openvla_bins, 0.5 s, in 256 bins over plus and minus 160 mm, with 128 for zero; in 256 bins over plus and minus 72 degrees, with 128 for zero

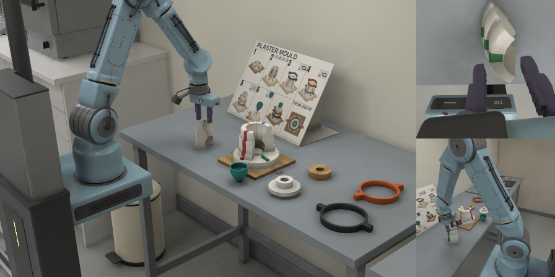R -28 -75 2036, 4 91 41, 76 24 -60, 38. Base. Camera 1714, -4 -91 -41

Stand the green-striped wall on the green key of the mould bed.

132 141 132 128 128 128 134 128 128 128
